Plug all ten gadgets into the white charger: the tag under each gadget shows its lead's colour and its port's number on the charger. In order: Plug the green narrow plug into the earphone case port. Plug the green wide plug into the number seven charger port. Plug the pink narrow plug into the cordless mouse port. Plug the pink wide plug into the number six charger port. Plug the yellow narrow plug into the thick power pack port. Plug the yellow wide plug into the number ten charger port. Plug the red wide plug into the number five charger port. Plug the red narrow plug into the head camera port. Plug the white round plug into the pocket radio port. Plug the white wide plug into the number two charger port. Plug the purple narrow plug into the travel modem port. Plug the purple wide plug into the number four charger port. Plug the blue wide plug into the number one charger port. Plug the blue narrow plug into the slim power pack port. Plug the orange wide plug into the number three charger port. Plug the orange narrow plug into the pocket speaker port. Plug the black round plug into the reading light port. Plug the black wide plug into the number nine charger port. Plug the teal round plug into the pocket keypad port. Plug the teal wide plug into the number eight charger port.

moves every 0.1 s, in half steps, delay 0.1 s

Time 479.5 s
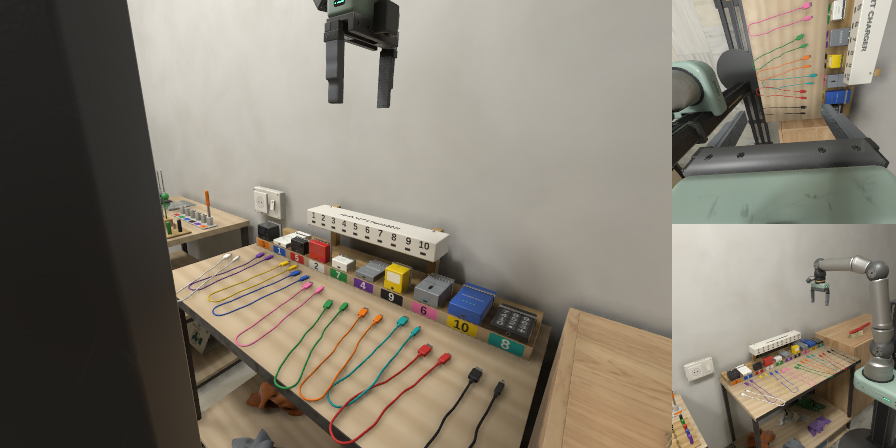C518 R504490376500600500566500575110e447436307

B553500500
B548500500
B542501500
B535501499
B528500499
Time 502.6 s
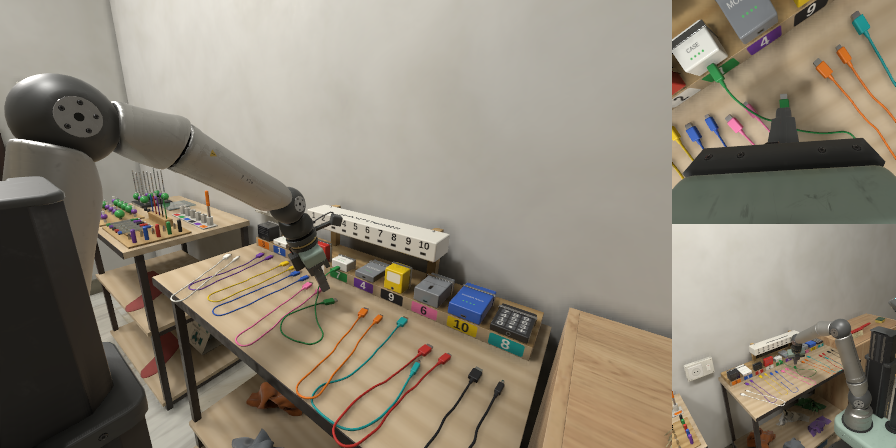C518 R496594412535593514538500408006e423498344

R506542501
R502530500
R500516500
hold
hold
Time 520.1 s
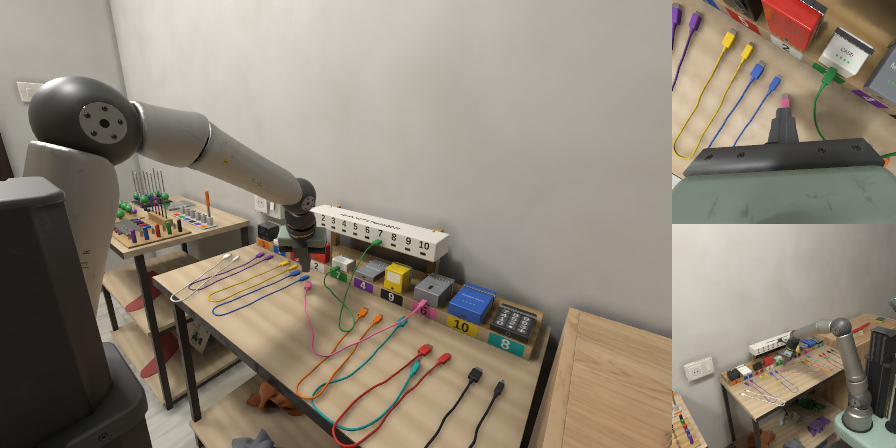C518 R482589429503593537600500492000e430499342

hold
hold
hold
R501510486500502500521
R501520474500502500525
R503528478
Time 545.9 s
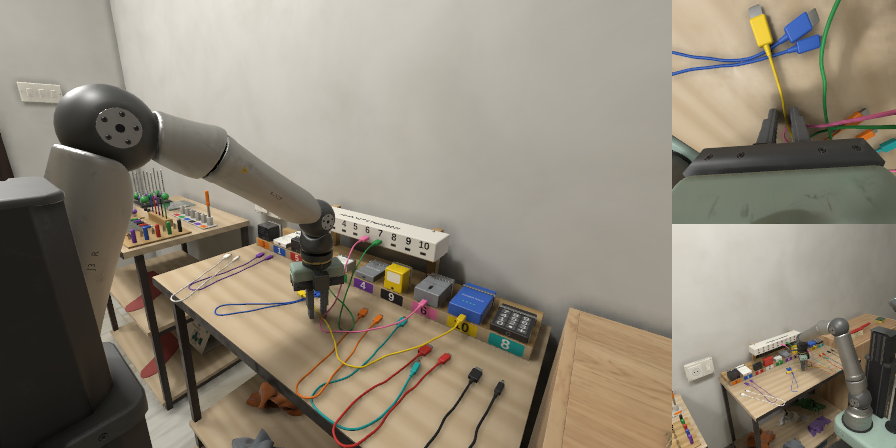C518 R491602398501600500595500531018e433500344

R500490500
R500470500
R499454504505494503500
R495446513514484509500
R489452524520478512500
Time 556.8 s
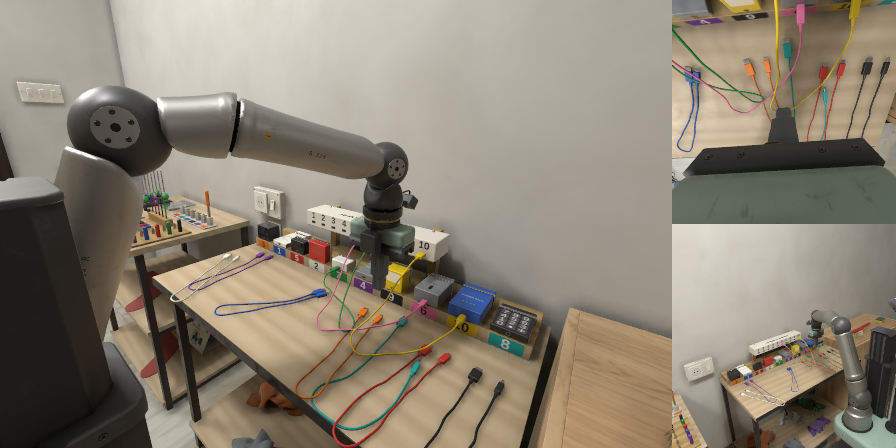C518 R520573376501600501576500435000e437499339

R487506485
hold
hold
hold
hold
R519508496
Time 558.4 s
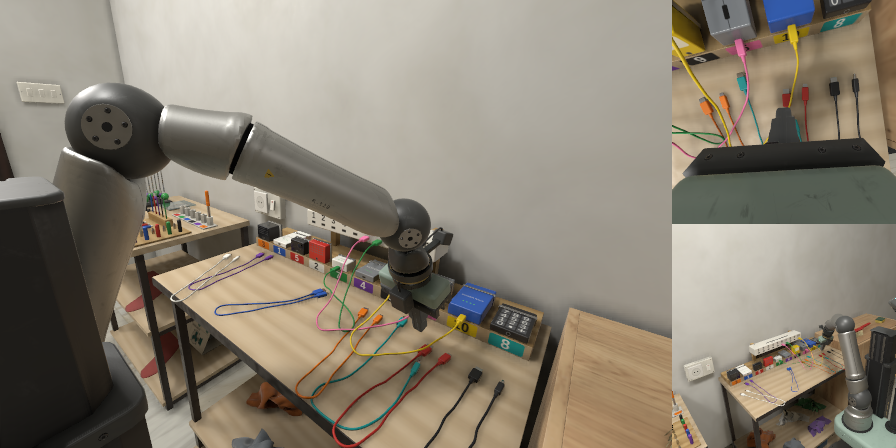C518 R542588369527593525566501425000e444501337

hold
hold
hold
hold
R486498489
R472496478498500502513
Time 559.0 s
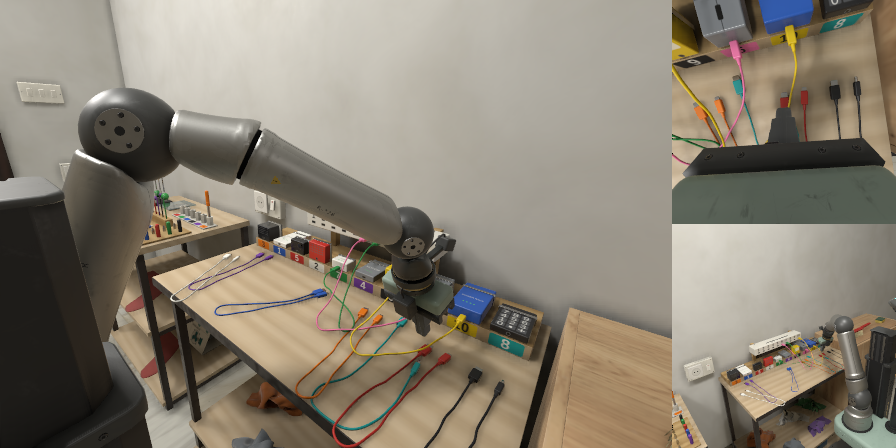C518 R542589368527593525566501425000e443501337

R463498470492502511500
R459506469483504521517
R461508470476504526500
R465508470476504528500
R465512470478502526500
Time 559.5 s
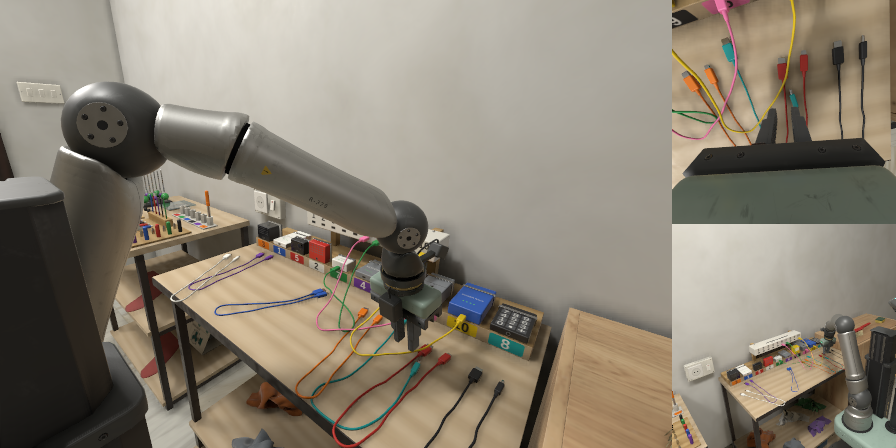C518 R531590360510599509564500423020e442501338

R465514470481502521500
R477522483487502512500
R493526494
R498518498500500502500
hold
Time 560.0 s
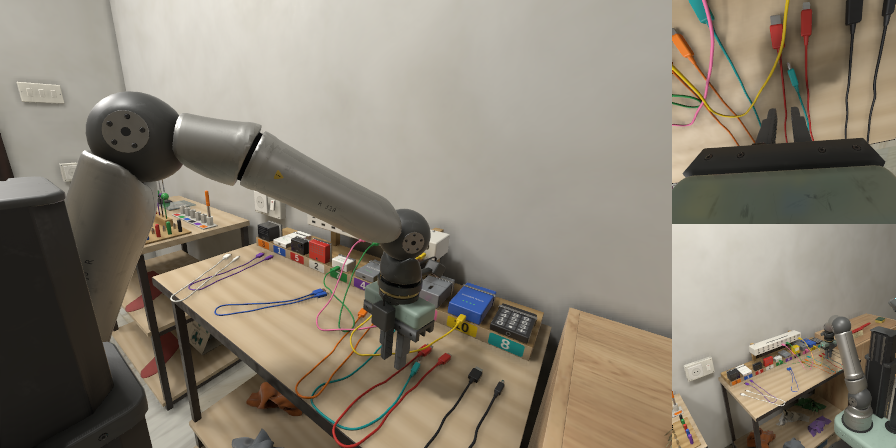C518 R526595355500600500563500422020e444502341

hold
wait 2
R507516506500500500494
R514532509
R511538506
R504530501
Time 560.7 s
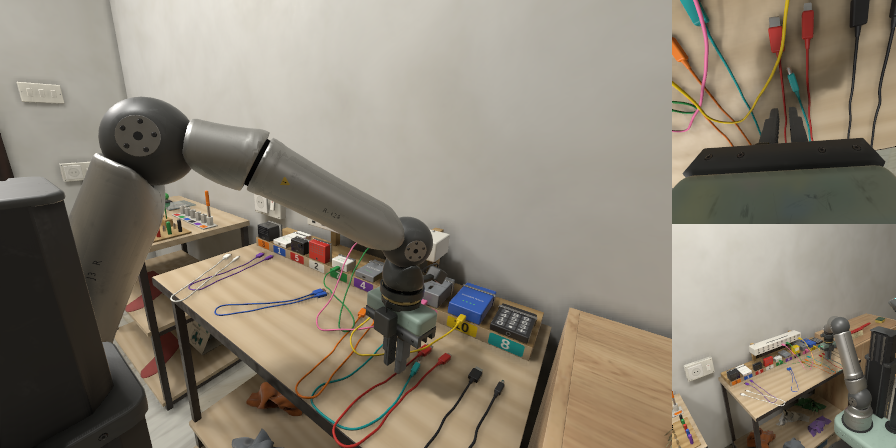C518 R528600357500600500563500422014e448504343

R502518500
hold
hold
R500504500500498498486
hold
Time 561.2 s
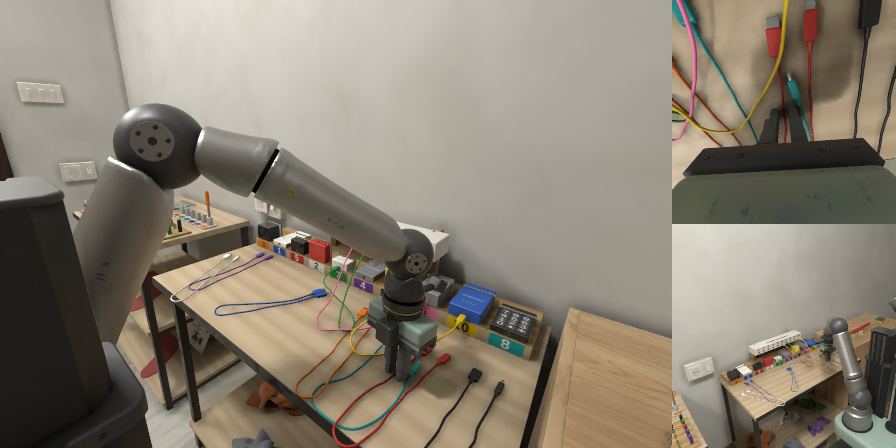C518 R529603357500600500563500422012e448505344

R500504498500500500500
hold
R498502498
R488498487
R472494476
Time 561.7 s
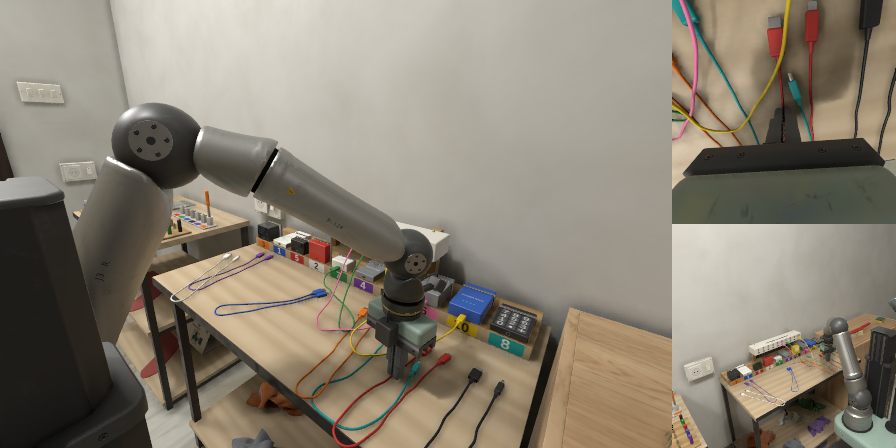C518 R528603357500600500563500423002e447504343

R455492462
R442496453
R437498448
R439500451
R451500461
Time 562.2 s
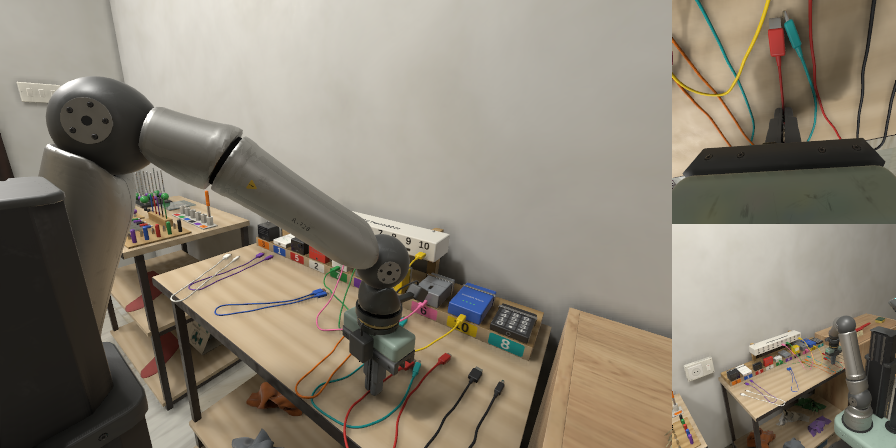C518 R514602345501600501563500423002e435497331

R465500472
R483500484
hold
R500500500
hold
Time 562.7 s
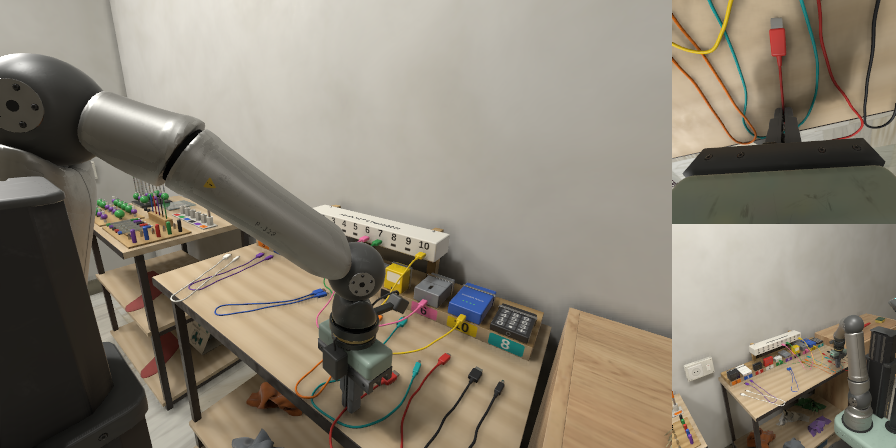C518 R508602339500600500563500423002e431496327

hold
R500500500500500500516
hold
hold
hold
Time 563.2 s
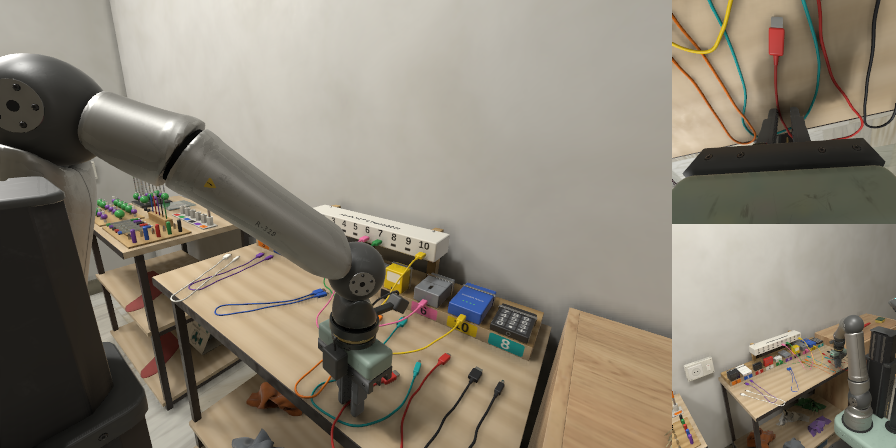C518 R508602339500600500563500423018e431496327

R500496500
R500480500
R502462502500500498510
R514454511508500489500
R530456525519500479500
R540472533522498474500
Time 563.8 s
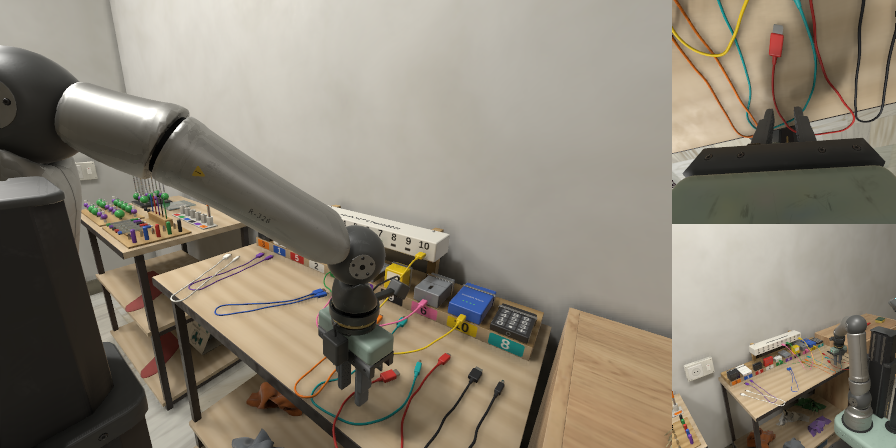C518 R510593341506600505563500423028e426494321

R546488536522498472500
R549502539522500474500
R547512538519500477500
R533522527
R516524511503500496500
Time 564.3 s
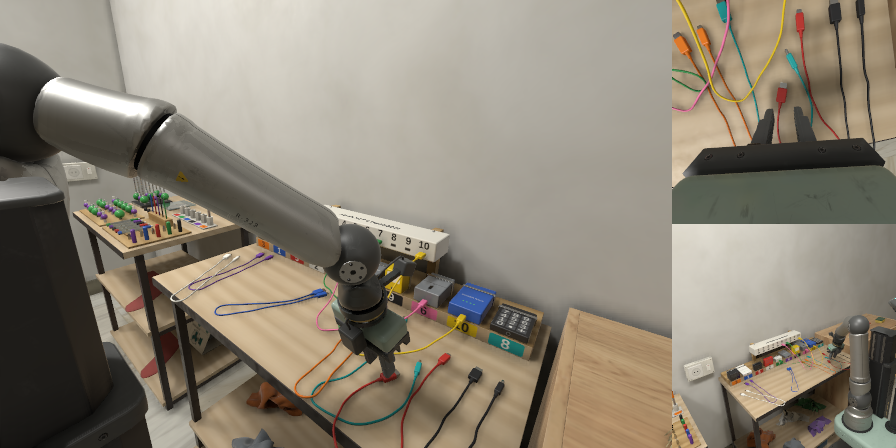C518 R522593351528593523564500423028e428495324

R505516505
hold
R500500500
hold
hold
R501506504500512500500
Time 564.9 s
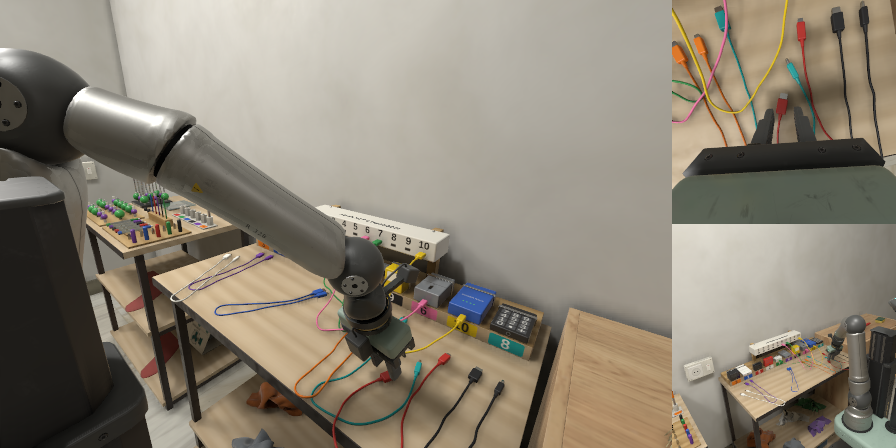C518 R524595352529593524564500423028e430495325

R502512509500526500500
R502516509500532498500
R503518507502530498500
R501522504500518500500
R502524500500508500500
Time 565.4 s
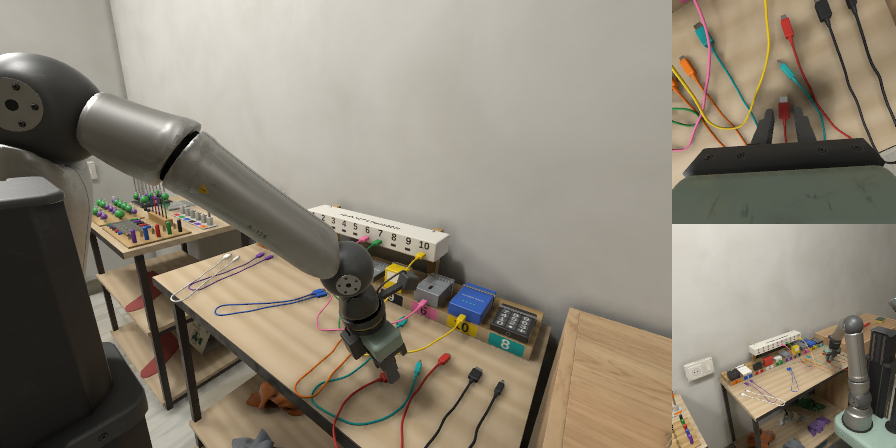C518 R524600354534593517544500410028e431496329

R500516500500502500500
R500506500
hold
R500502500500500500472
hold
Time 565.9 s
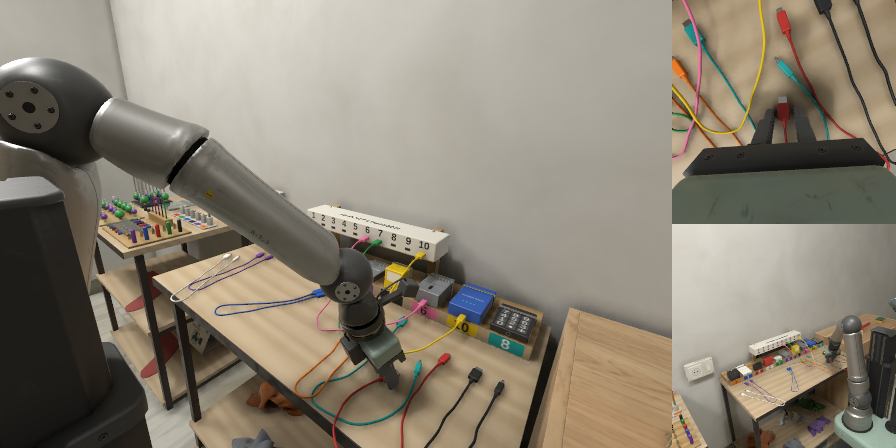C518 R524602354534593516543500410020e431496330

hold
hold
R500500500
R496482497
R490460498500498500500
R485444515500494500500
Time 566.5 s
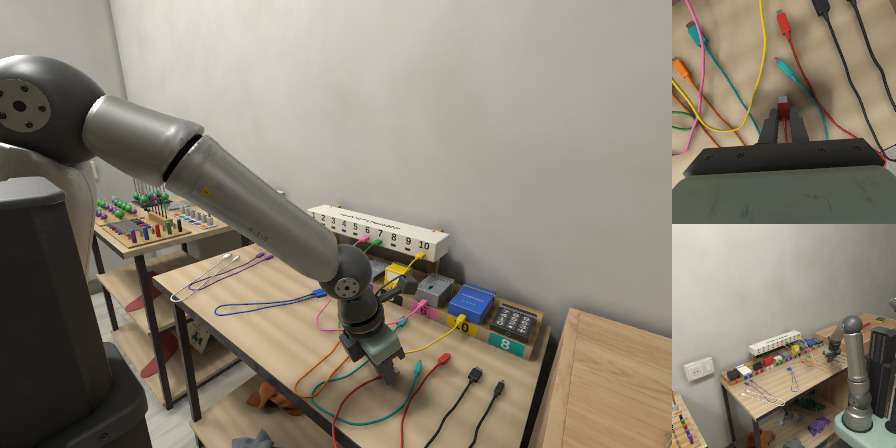C518 R523598354534592517543500410016e429495327

R482438539500492500500
R480442567500490500500
R477452589500486500500
R477460599500484500500
R477462601500484500500
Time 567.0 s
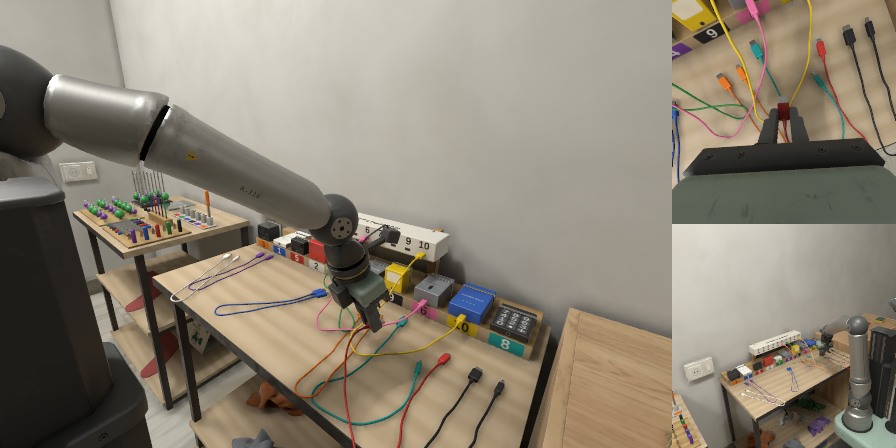C518 R517583373532592520553500415016e424494324

R478466604500484500500
R478466604500482500500
R477468603502482500500
R477468603502484500500e513508535
R478470604500484500500
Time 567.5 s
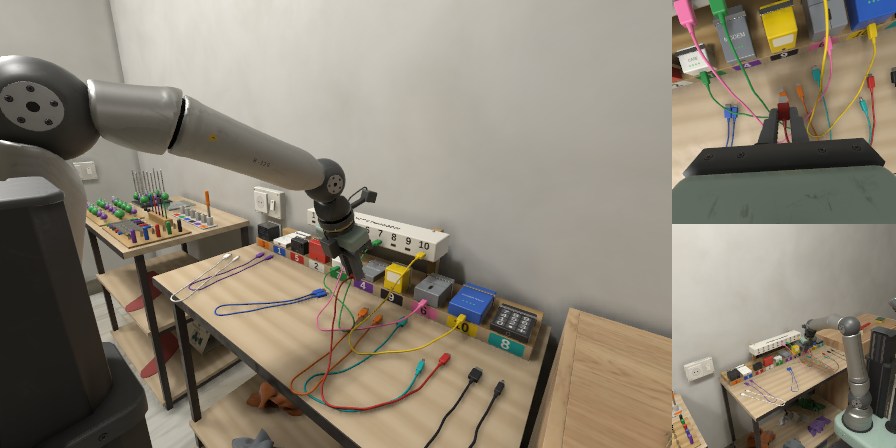C518 R511573402528593525566500425016e426496334

R478474604500484500500
R476480607502484500500
R478486604502488500500
R488492598500490500500
R501498582500492500500
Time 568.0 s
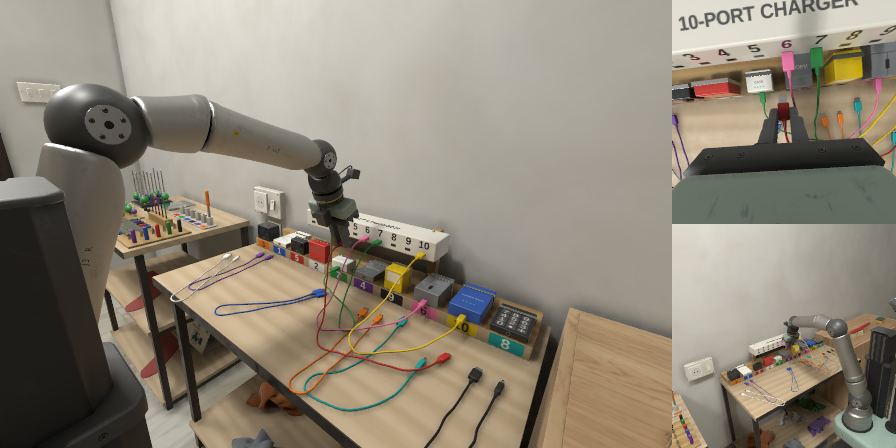C518 R506568431525593528575500434016e430501349

R511502555
R516504532
R511502515
hold
hold
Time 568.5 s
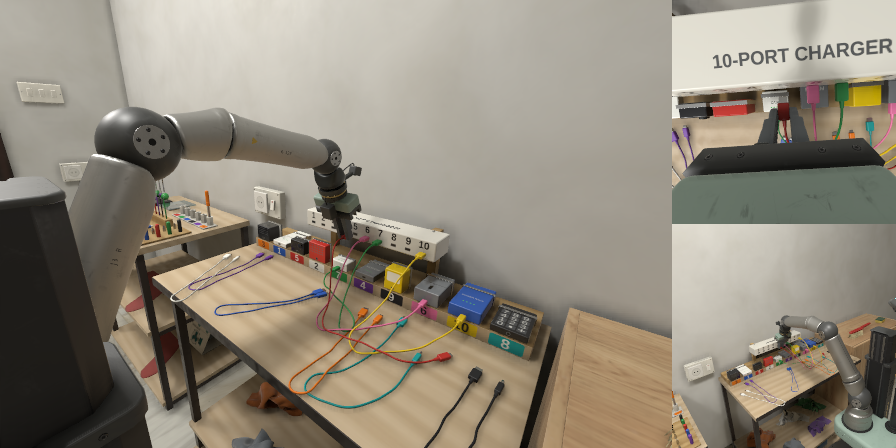C518 R508569440524593529576500435016e433505357

hold
hold
hold
hold
hold
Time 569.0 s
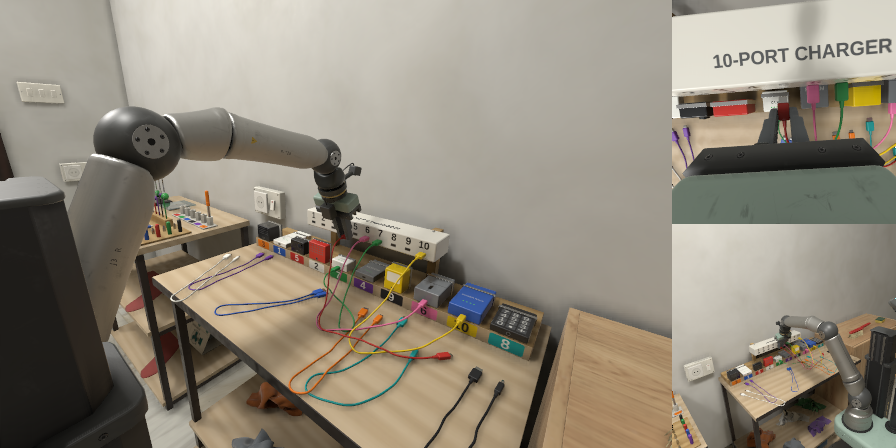C518 R508569440524593529576500435016e433505357

hold
hold
hold
R507502504
R515502507
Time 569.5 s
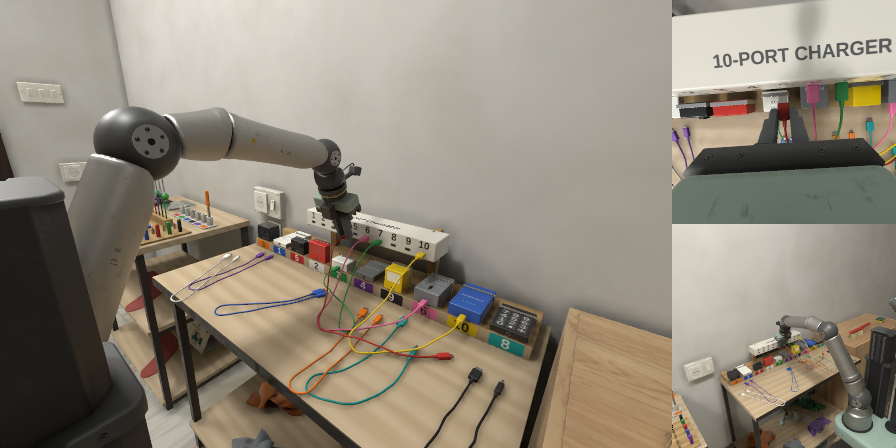C518 R509569440524593529576500435016e433506357

R514502509
R510500510
R510500510
R510500510
R512500513502500498500
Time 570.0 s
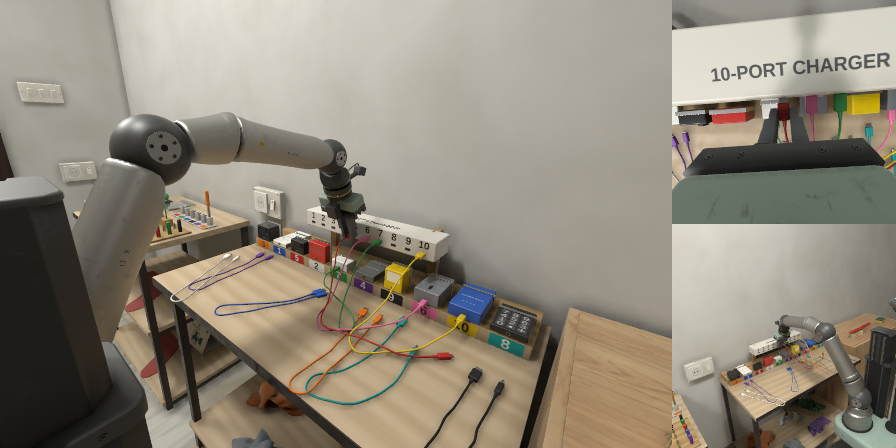C518 R511569442523593528576500435016e436508360

R515500517505500495500
R517500518506500493500
R516500520507500493500
R513500515505500497500
R512500513502500498500
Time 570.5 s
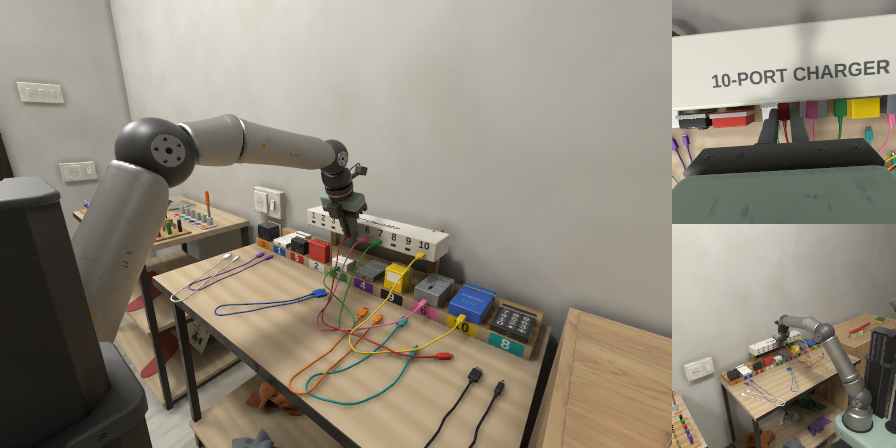C518 R512569443524593528576500435016e437509361

R508500510
R505500505
R502500500502500498500
R500500498
R498500498
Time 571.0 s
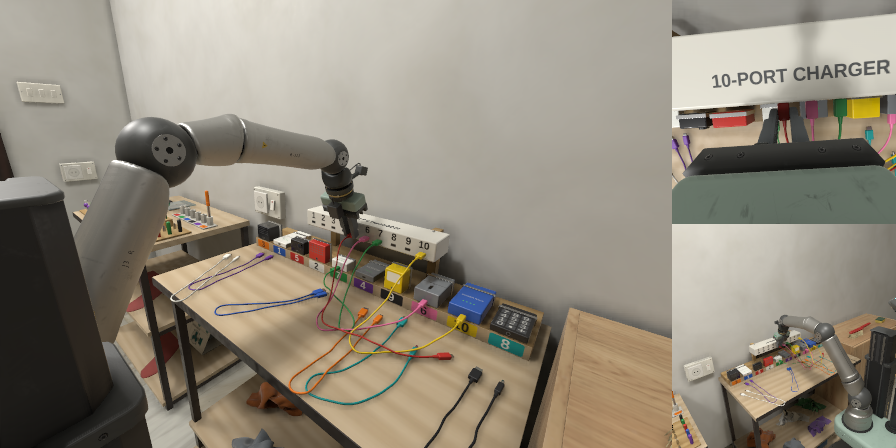C518 R512569443524593529576501436016e436508360

hold
R498500498498500500500
hold
R498500498498500500511
hold
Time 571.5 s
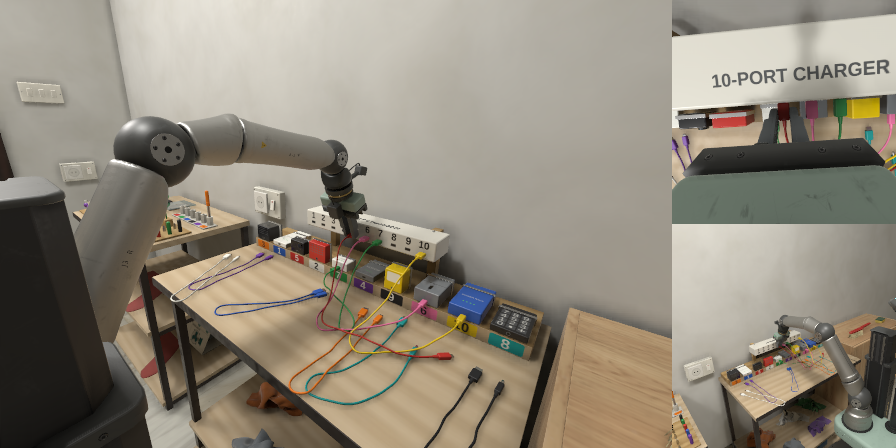C518 R512569443525592529576500435016e436508360

hold
hold
R500496498
R495482493
R489470483500500502509
R492470458
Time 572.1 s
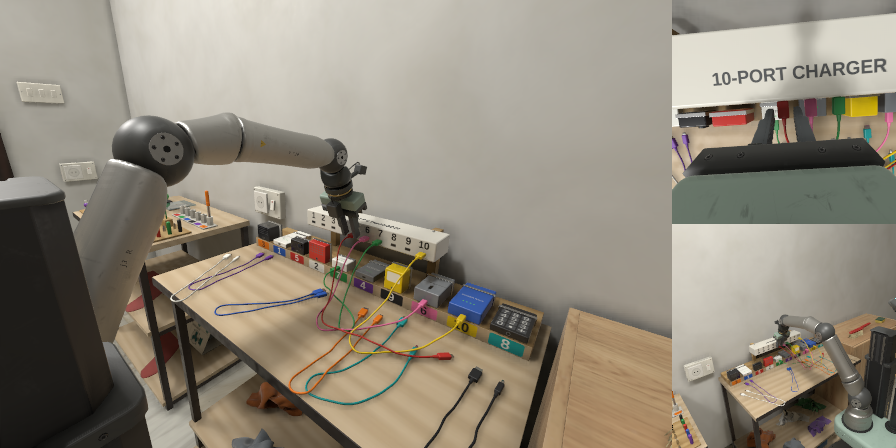C518 R511567442525593529576500435036e435507359

R502484431497500504500
R522500415495500505500
R539518410493500505500
R548524406493502505500
R550524406493502507500
